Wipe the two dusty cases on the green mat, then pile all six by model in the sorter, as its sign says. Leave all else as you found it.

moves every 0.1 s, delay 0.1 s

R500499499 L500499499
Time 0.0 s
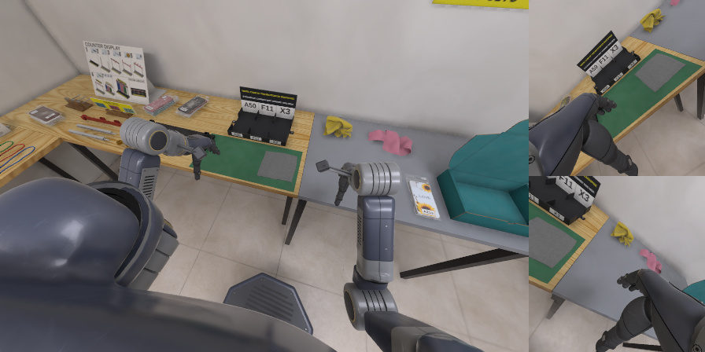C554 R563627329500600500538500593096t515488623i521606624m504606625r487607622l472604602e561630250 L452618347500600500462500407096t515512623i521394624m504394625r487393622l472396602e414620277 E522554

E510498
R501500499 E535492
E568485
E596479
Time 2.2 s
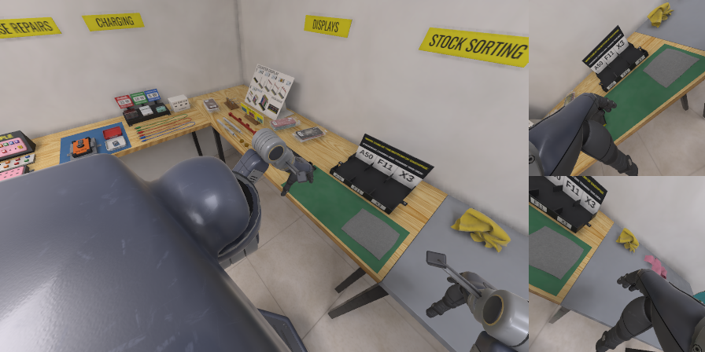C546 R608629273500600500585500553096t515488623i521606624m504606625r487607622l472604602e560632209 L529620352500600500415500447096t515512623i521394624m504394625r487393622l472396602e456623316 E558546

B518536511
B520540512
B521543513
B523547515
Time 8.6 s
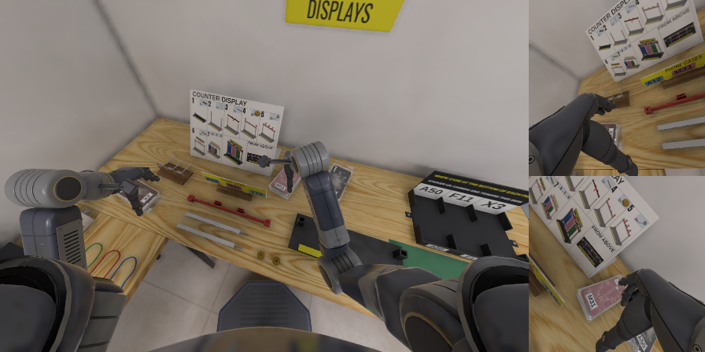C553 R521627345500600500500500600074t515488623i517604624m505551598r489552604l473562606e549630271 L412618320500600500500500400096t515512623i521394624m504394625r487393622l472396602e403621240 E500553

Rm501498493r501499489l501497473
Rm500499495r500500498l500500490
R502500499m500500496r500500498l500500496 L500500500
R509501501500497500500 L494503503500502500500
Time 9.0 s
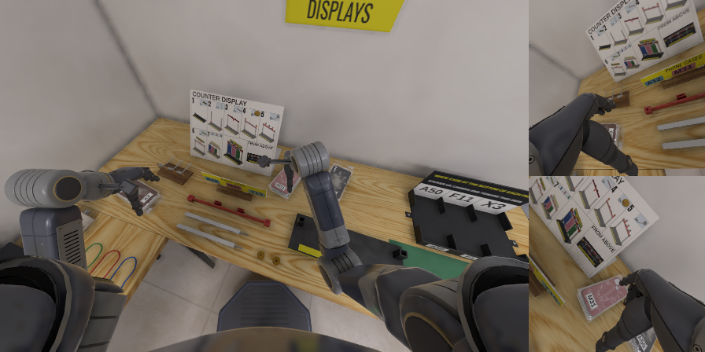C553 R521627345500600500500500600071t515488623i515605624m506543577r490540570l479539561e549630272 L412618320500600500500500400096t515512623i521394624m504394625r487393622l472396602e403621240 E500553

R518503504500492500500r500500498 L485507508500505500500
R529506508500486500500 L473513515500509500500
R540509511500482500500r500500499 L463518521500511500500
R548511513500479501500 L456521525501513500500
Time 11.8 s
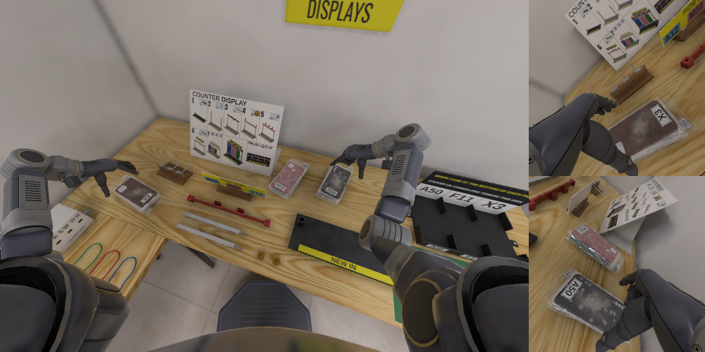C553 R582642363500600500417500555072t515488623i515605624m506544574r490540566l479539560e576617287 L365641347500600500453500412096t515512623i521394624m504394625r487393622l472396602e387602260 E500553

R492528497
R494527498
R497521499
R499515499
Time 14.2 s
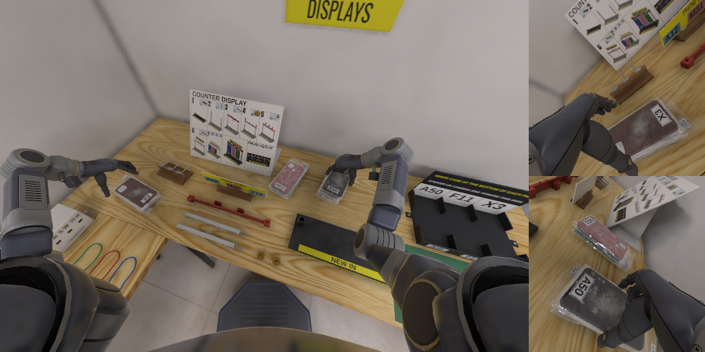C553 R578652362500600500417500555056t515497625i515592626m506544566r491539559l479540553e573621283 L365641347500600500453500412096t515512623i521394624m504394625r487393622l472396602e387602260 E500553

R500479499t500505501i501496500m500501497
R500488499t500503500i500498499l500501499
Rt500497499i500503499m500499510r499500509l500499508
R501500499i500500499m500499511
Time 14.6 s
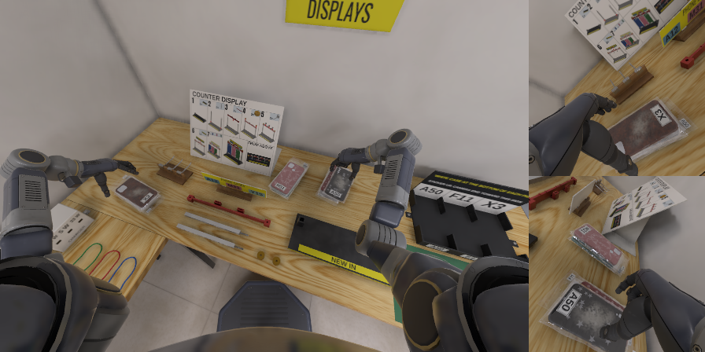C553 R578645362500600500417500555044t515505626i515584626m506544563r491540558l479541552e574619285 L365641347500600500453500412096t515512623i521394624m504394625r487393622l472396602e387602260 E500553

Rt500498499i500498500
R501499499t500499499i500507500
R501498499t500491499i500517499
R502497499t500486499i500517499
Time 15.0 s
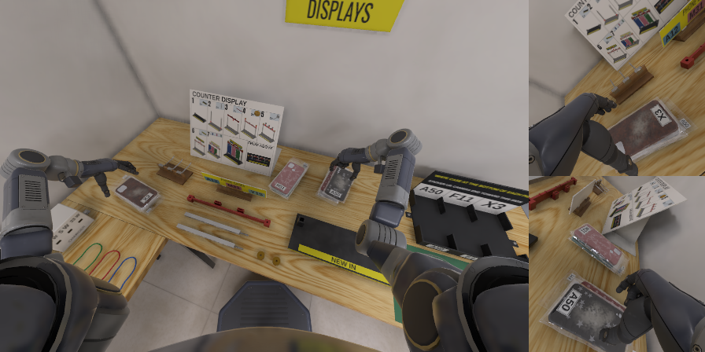C553 R578645362500600500417500555050t515501624i515589626m506544574r490540566l478539560e574619285 L365641347500600500453500412096t515512623i521394624m504394625r487393622l472396602e387602260 E500553

R504496500i500512498
R506494501
R507493501
R507493500t500499500
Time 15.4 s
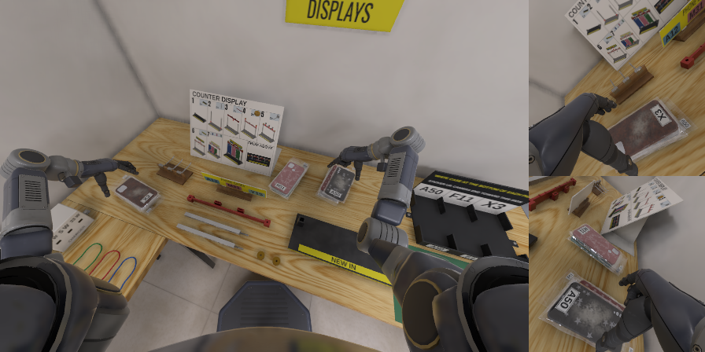C553 R580644363500600500417500555071t515488623i515604624m506544574r490540566l478539560e575618286 L365641347500600500453500412096t515512623i521394624m504394625r487393622l472396602e387602260 E500553

R506494500i500501500
R505495500
hold
hold
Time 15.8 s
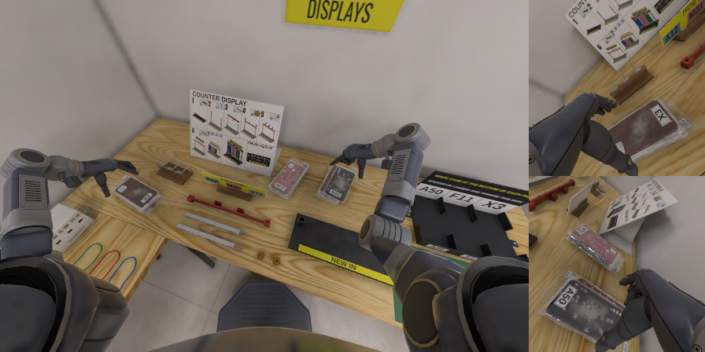C553 R582641363500600500417500555072t515488623i515605624m506544574r490540566l478539560e576617288 L365641347500600500453500412096t515512623i521394624m504394625r487393622l472396602e387602260 E500553

R500506496
R500513494
R500522492
R500528492
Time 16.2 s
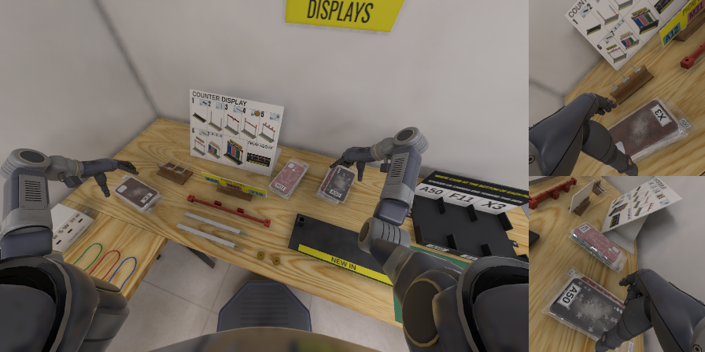C553 R582645362500600500417500555072t515488623i515605624m506544574r490540566l478539560e576618286 L365641347500600500453500412096t515512623i521394624m504394625r487393622l472396602e387602260 E500553

R500527494
R500521497
R500515498
R500511498
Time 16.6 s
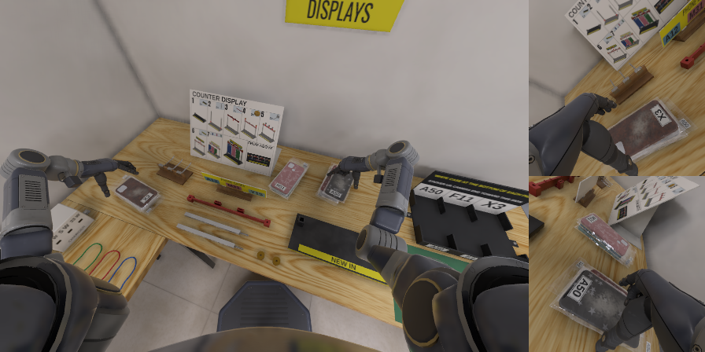C553 R582656360500600500417500555072t515488623i515605624m506544574r490540566l478539560e574621282 L365641347500600500453500412096t515512623i521394624m504394625r487393622l472396602e387602260 E500553

hold
hold
Rt500504501i500496501
Rt500505501i500495501
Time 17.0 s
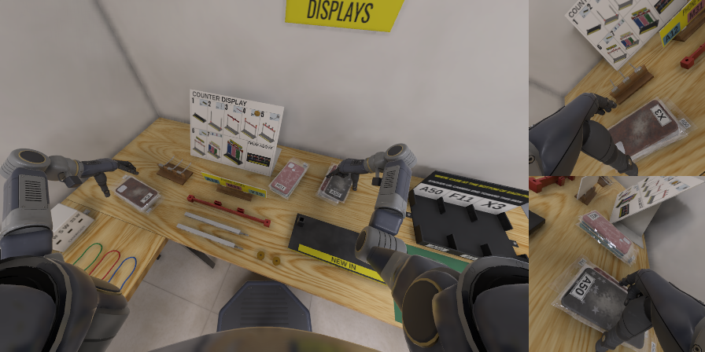C553 R582658360500600500417500555072t515488623i515605624m506544574r490540566l478539560e574622282 L365641347500600500453500412096t515512623i521394624m504394625r487393622l472396602e387602260 E500553

Rt500505501i500495501
R501501499t500507500i500497500
hold
Rt500501500i500501499
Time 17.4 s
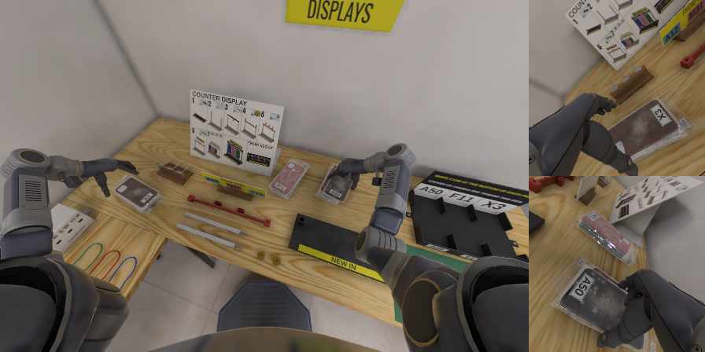C553 R582658360499600500417499555060t516495624i515598626m506544574r490540566l478539560e574622282 L365641347500600500453500412096t515512623i521394624m504394625r487393622l472396602e388602260 E500553

Rt499504501i500499500r500500499l501500499
Rt500509502i500495501m500500497r500500497l501500497
Ri500494502
Rt500509501m500500497r500500497l501500497
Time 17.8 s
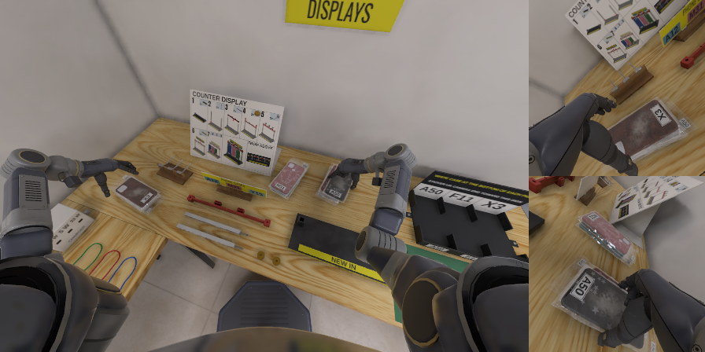C553 R582657360499600500417499555059t515497624i515598626m506544572r490540564l479539558e574622282 L365641347500600500453500412096t515512623i521394624m504394625r487393622l472396602e388602260 E500553

R501500499t500508501m500500497r500500497
R501497499t500506501m500500497r500500497l500500498
R501491499i500492502m500500497r500500497l500500498
R501482499i500491502m500500497r500501497l500500498
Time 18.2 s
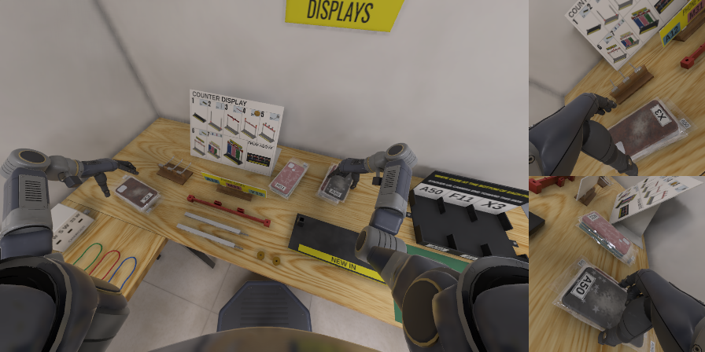C553 R582657360500600500417500555058t515498625i515599626m506544568r490540561l479539555e574622282 L365641347500600500453500412096t515512623i521394624m504394625r487393622l472396602e387602260 E500553

R500476499
R500475499t500508501m500500497r500501497l500501498
R500479499
R501488499
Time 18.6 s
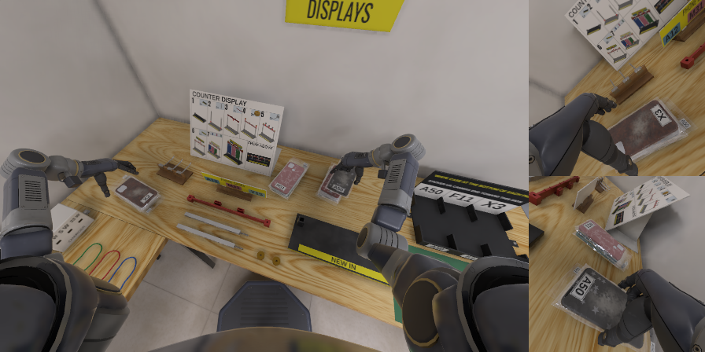C553 R582647360500600500417500555059t515497625i515597626m506544565r490541558l478540553e575620283 L365641347500600500453500412096t515512623i521394624m504394625r487393622l472396602e387602260 E500553

R501496499i500493501m500501498r500501499l500501499
hold
hold
Rr500502499
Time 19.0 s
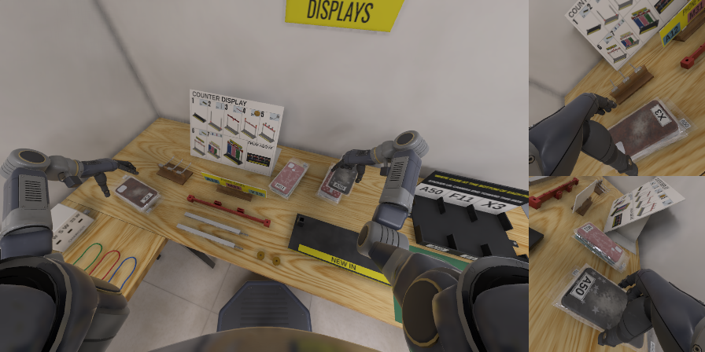C553 R582645360500600500417500555059t515497625i515597626m506545563r490542556l478541551e575620284 L365641347500600500453500412096t515512623i521394624m504394625r487393622l472396602e387602260 E500553

Li499500500m500507500r500502500
Li497500500m500533494r500520501l501508504
Li495500500m501555473r501552487l503537506
Lm502549457r502561457l507560486
Li497500500m502525462r502539448l506551460
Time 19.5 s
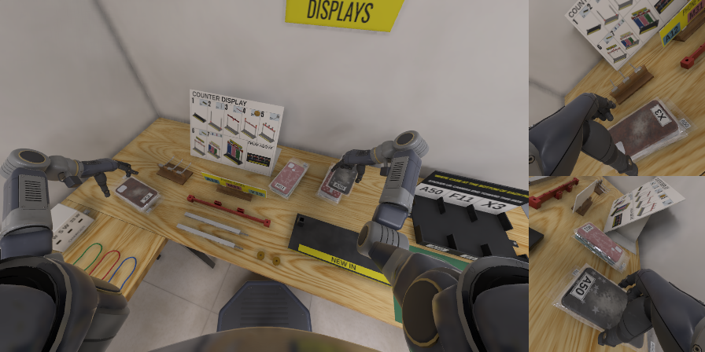C553 R582645360500600500417500555059t515497625i515598626m506545563r490543556l478541551e575620284 L365641347500600500453500412084t515512623i518395624m504431616r488421621l473411608e387602260 E500553

Lm501507480r502512463l506523456
Lm500502493r501501489l501503473
Lm500500495r500500498l500500490
R501499499 L501500499m500500496r500500498l500500496
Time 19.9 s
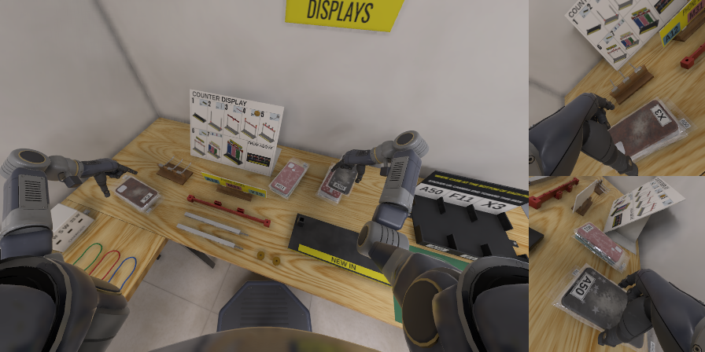C553 R582645360500600500417500555059t515497625i515598626m506545563r490543556l478541551e575620284 L365641347500600500453500412071t515512623i515395624m506457578r490460569l479461564e387602260 E500553

R504494496 L503505500r500499497
R508487490 L505512501r500500498
R517484479 L507521502r500500499
R527485469 L508528502
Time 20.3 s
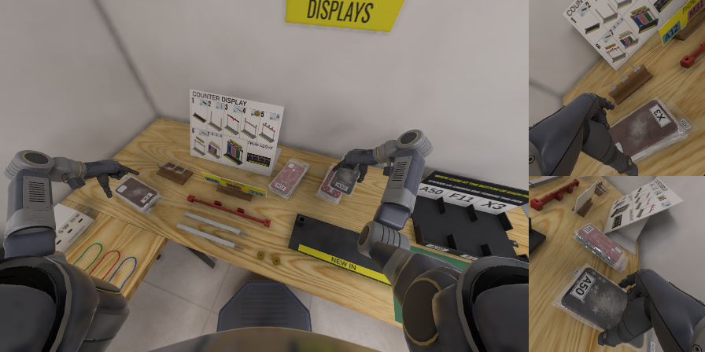C553 R583643358500600500417500555059t515497625i515598626m506545563r490543556l478541551e576620284 L366644348500600500453500412071t515512623i515395624m506457574r490460567l479461560e388603260 E500553

R531487464 L506526501
R530488465 L503520499
R524491472 L501514499
R516494481 L501510499t500496501i500508501
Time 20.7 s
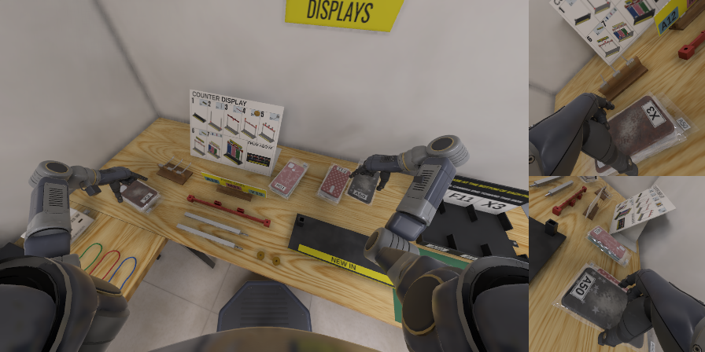C553 R595637344500600500417500555059t515497625i515598626m506545563r490543556l478541551e580621279 L368655348500600500453500412071t515512623i515395624m506457574r490460567l479461560e391607261 E500553

R508497491 L500505500t500495501i500509501
Lt500495501i500508501
L500499499t500493500i500507500
R500500499 Li500507500
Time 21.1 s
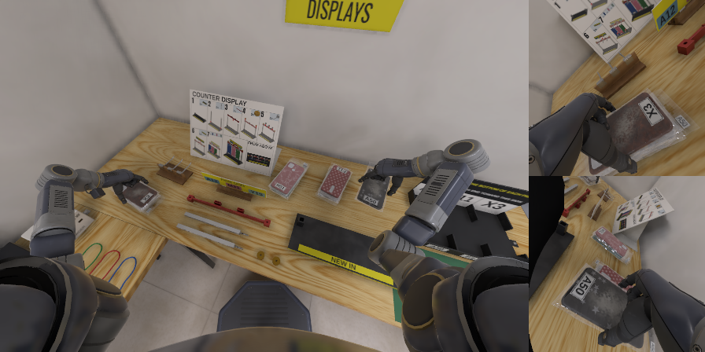C553 R600635339500600500417500555059t515497625i515598626m506545563r490543556l478541551e582621278 L368658349500600500453500412062t515507624i515404625m506457574r490460567l479461560e392607262 E500553

Lt500496501i500504501r500500499
Lt500492502i500507501m500500498r500500497l500499498
Lt500490503i500510502m500500497l501500497
Lt500489502i500511501m500500497r500500497l501499497
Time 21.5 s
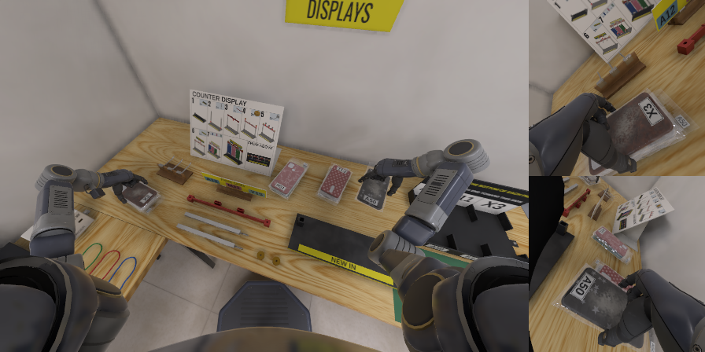C553 R600635339500600500417500555059t515497625i515598626m506545563r490543556l478541551e582621278 L368658348500600500453500412060t515506624i515406625m506457574r490460565l479461559e392608261 E500553

Lm500500497r500500497l501499497
L501498499m500500497r500500497
L501495499m500500497r500500497l500500498
L500489499
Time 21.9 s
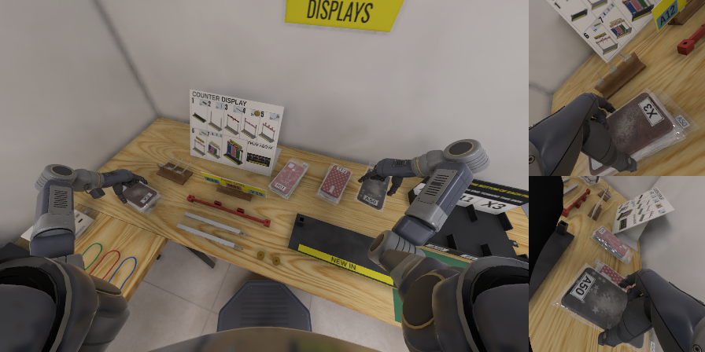C553 R600635339500600500417500555059t515497625i515598626m506545563r490543556l478541551e582621278 L368658348500600500453500412059t515506624i515406625m506456569r490460561l479460555e392608261 E500553

L500478499m500500497r500499497l500500498
L500468499e491490498
L501456499500501500500m500500497r500499498l500499498e488485499
L503446498500502500500e487482501
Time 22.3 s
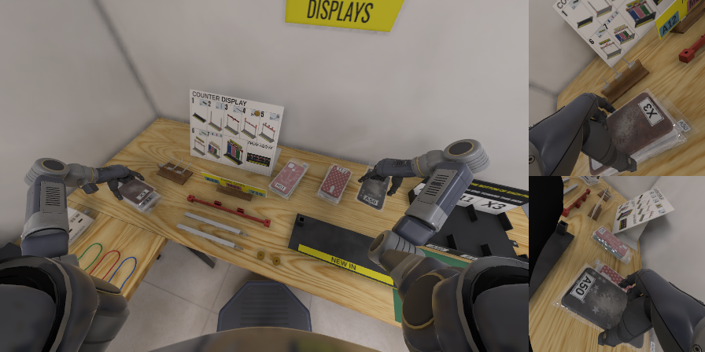C553 R600635339500600500417500555059t515497625i515598626m506545563r490543556l478541551e582621278 L368649348500600500453500412059t515506624i515406625m506456566r490459558l479460553e390605260 E500553

L512444494500504500500m500499498r499499499e489484499
L523449488500507500500
L537465481500509500500
L547481476500511499500t499489501m500499499r500499499l500499499
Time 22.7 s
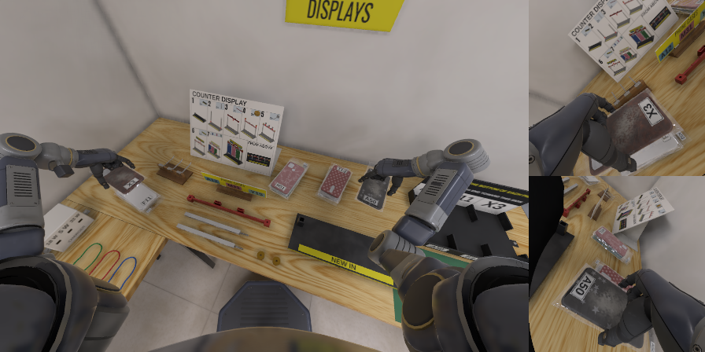C553 R600635339500600500417500555059t515497625i515598626m506545563r490543556l478541551e582621278 L373626346499600500447500415060t515506624i515406625m506456564r490459557l478459552e386599259 E500553

L553492473499512499500e508516485
L554497473499513499500e510516485
L555500473500514499500e512517488
L555501473500514499500e513517490
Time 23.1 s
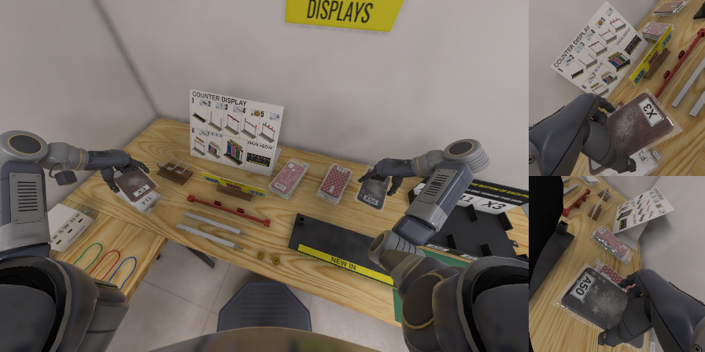C553 R599635339500600500417500555059t515497625i515598626m506545563r490543556l478541551e581621278 L392621337499600500435499424060t515506624i515406625m506455563r490458556l478458551e389606252 E500553

L555501472499515499500e512516493
L555500472499516499500e512514495
Rt501507501i500492502 L554500473500516499500e512513497
L554500474500515500500e506506497
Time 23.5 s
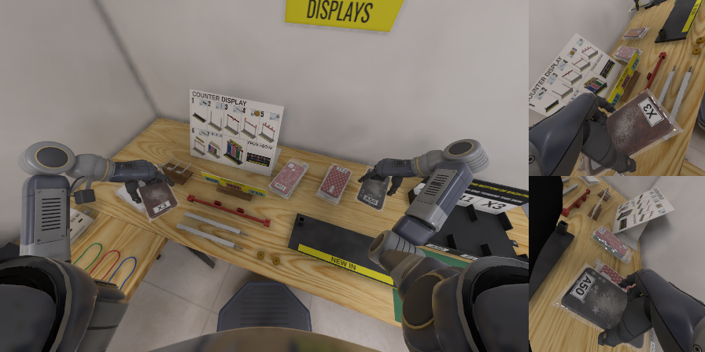C553 R599636339500600500417500555059t515497625i515598626m506545563r490543556l478541551e581621278 L415621325499600500420499440060t514506624i515406625m506455563r490458556l478458551e394613249 E500553

L556500478500515499500e500500502
L558500484500515499500e500499512
L559500493499515499500
L559500502499515499500
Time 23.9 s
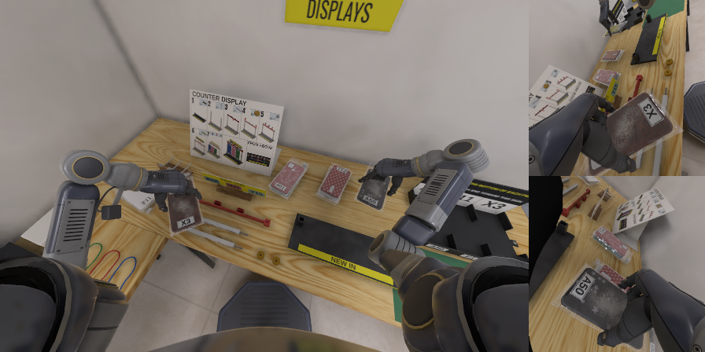C553 R599635339500600500417500555059t516497625i515597626m506545563r490543556l478541551e581621278 L443621315499600500407499462060t514506624i515406625m506455563r490458556l478458551e395614250 E500553

L558500510500514499500
L557500516501512499500t501489502r500499500
L556499519501511499500e515485554
L556499520500511500500e523487553
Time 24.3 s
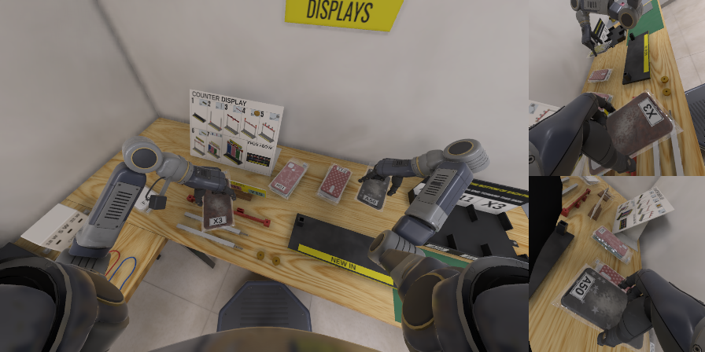C553 R599635339500600500417500555059t516497625i515597626m506545563r490543556l478541551e581621278 L468621318500600499402500482060t514506624i515406625m506455563r490458556l478458551e399612269 E500553

L556499520500509500500
L556500520501507499500
L556499521501504499500
L556499521
